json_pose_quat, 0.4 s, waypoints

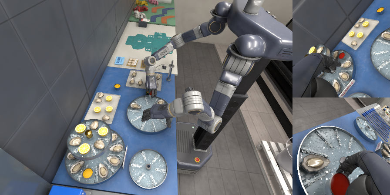R 427 9 95, 0 1 -100, -26 97 1, 41, tips 16 15 124, 24 71 125, 6 72 125, -10 43 56, -22 42 51. L 394 389 304, 0 0 -100, -94 34 0, 96, tips 15 12 123, 21 -106 124, 4 -106 125, -13 -107 122, -28 -104 102. Base. Camera 442 818 910, 2 -68 -73, -99 -10 6
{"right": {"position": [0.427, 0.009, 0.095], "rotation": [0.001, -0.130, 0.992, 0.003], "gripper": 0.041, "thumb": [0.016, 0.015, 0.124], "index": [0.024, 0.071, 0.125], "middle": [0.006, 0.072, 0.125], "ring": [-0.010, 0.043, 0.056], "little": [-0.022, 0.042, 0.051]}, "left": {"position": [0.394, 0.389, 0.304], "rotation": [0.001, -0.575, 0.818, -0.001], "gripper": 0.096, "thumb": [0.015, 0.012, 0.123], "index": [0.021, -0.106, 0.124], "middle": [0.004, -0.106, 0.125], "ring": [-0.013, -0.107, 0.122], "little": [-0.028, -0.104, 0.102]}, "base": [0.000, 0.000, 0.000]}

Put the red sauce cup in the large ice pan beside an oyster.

{"right": {"position": [0.426, 0.012, 0.057], "rotation": [0.001, -0.130, 0.991, 0.002], "gripper": 0.026, "thumb": [0.016, 0.026, 0.123], "index": [0.023, 0.066, 0.124], "middle": [0.006, 0.065, 0.123], "ring": [-0.011, 0.044, 0.055], "little": [-0.021, 0.041, 0.052]}, "left": {"position": [0.394, 0.390, 0.304]}}
